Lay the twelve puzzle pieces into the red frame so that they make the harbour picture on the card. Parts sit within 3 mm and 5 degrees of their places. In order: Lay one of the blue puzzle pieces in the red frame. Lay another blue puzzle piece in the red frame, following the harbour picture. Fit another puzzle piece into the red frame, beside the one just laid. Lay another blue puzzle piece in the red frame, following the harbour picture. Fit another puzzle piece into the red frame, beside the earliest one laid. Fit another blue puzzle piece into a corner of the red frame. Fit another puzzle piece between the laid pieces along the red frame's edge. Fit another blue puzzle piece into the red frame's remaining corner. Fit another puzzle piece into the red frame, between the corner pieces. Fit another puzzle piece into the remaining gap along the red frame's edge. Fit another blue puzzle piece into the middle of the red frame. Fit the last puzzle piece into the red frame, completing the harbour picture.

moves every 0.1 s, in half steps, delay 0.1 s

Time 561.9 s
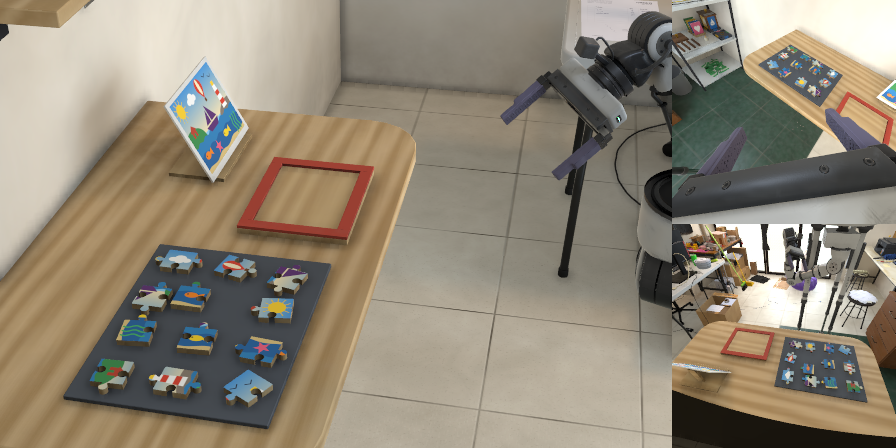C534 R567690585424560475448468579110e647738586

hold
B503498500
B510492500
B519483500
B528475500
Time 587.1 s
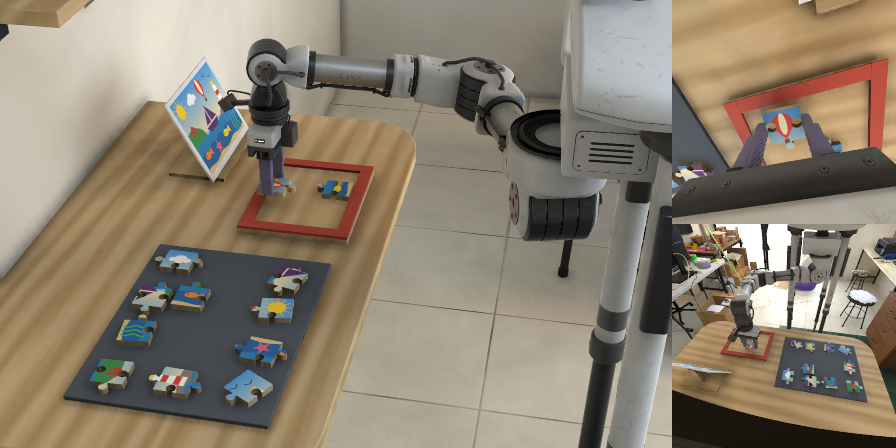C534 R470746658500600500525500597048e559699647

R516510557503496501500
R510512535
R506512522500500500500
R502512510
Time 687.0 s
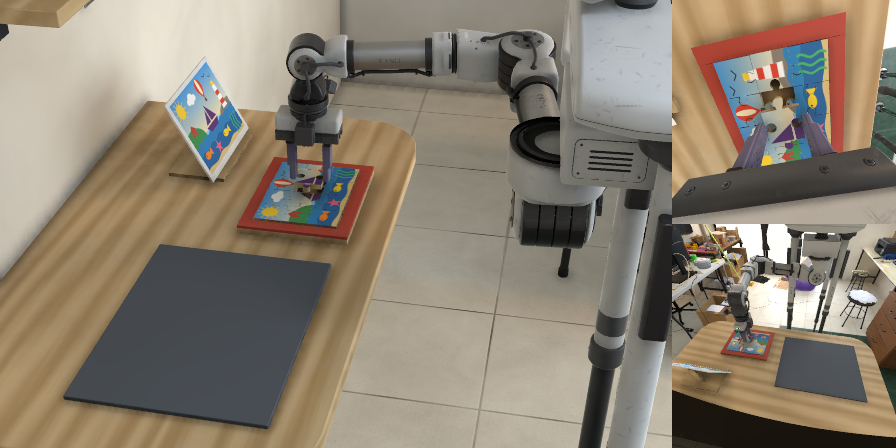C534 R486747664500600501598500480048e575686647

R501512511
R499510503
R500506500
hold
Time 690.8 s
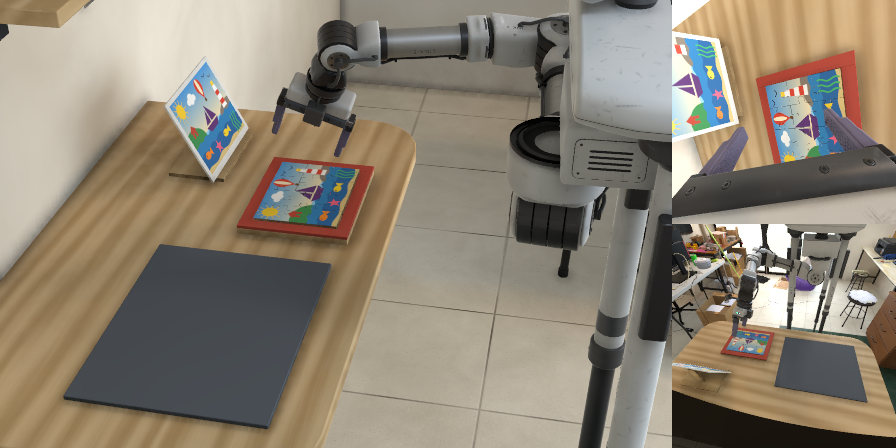C534 R484731670473590536593534483110e589678644

R496462506524500518500
R497470504518500514500
R497478504511500508500
R499484503
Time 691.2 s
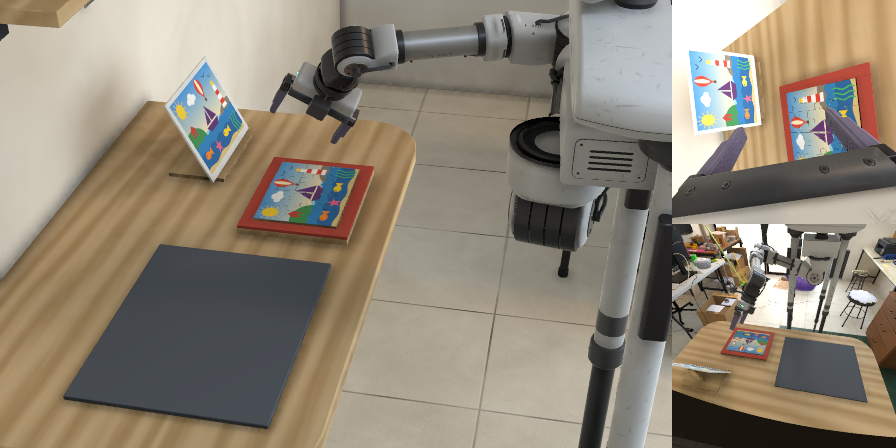C534 R483723671463579549588547490109e596676642

hold
hold
hold
hold
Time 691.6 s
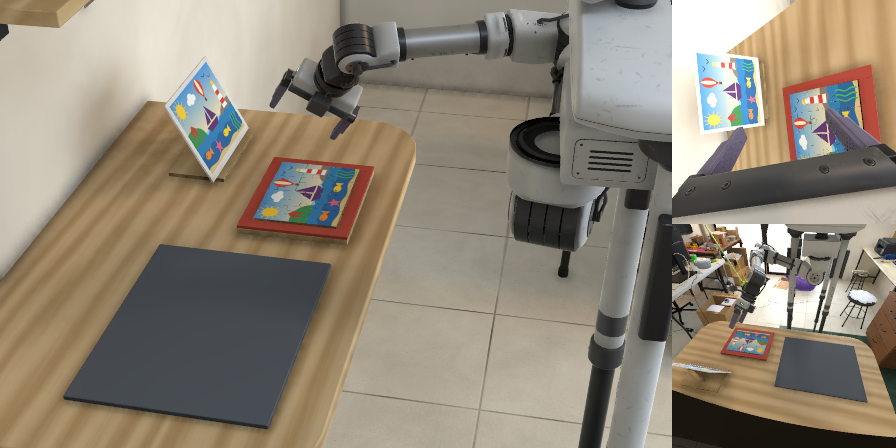C534 R483722671463578550587548491109e596675642

hold
hold
hold
hold
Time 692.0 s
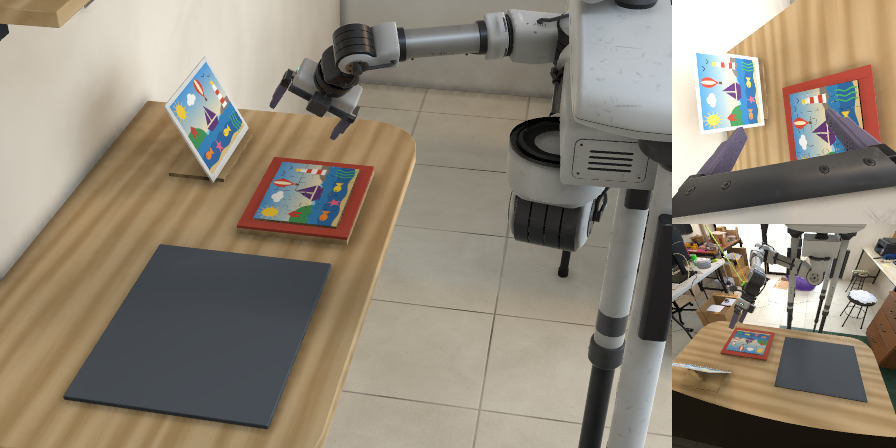C534 R483722671463578550587548490109e596675642

hold
hold
hold
hold
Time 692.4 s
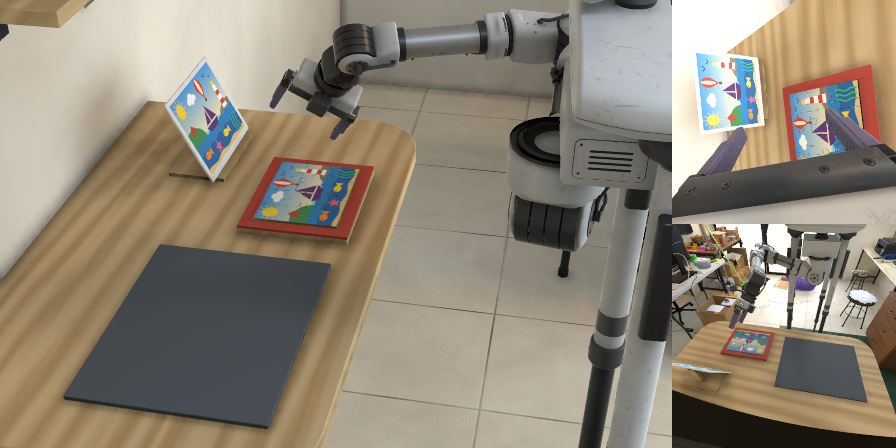C534 R483722671463578550587548490109e596675642

done
